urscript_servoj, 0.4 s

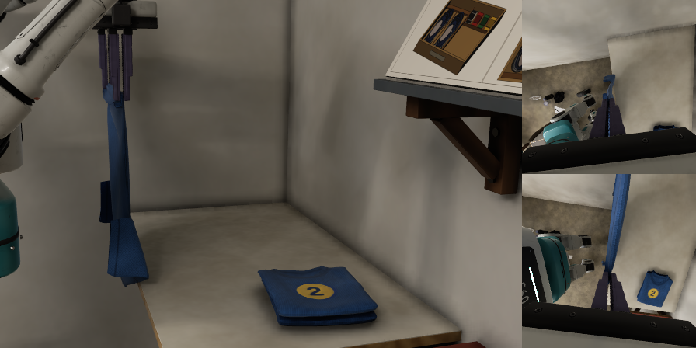R joints 137 9 -96 84 -44 96 -1, 346 17 378, 0 0 -100, 97 -23 0, 6. L joints 147 49 -118 91 125 -107 116, 410 299 376, 0 1 -100, 97 -22 0, 4. Torso joints 338. Base. Camera -38 -1137 489, 50 84 -21, 86 -51 2
servoj([2.3952, 0.1524, -1.6694, 1.4735, -0.7593, 1.6825, -0.0130]) # right
rq_move(243) # right
servoj([2.5630, 0.8485, -2.0661, 1.5937, 2.1897, -1.8592, 2.0189]) # left
rq_move(248) # left
set_torso([0.338])
set_base([0.000, 0.000, 0.0000])

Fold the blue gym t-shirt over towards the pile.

servoj([2.3750, 0.1516, -1.6808, 1.4379, -0.7817, 1.6946, -0.0479]) # right
rq_move(240) # right
servoj([2.5291, 0.8110, -2.0609, 1.5387, 2.1809, -1.8494, 1.9973]) # left
rq_move(254) # left
set_base([0.000, 0.000, 0.0006])
